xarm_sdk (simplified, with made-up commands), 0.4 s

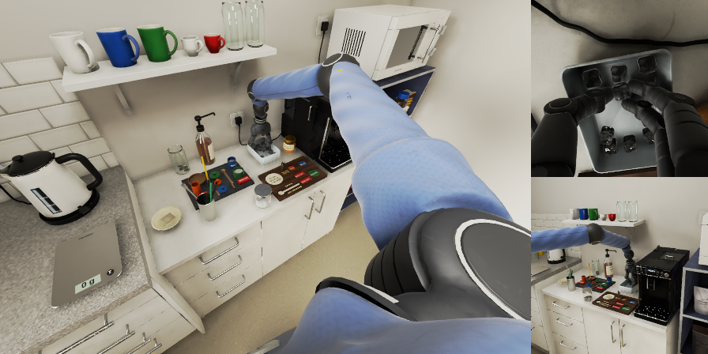R 957 -588 26, 8 -2 -100, -26 -97 0, 14, tips 0 -19 176, 15 21 178, -15 14 176. Base. Head -34 44. Camera 126 -54 744, 59 -41 -69, -57 -82 0
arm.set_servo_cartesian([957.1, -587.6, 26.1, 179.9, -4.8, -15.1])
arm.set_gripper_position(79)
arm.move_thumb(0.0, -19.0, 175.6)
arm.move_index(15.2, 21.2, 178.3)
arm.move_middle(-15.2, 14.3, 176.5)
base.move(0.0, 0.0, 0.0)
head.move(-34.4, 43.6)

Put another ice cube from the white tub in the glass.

arm.set_servo_cartesian([956.3, -587.1, 49.7, 179.9, -4.8, -15.1])
arm.set_gripper_position(1)
arm.move_thumb(0.0, -14.0, 173.8)
arm.move_index(15.2, 12.6, 175.9)
arm.move_middle(-15.2, 13.2, 176.5)
base.move(0.1, 0.0, 0.0)
head.move(-34.4, 43.5)
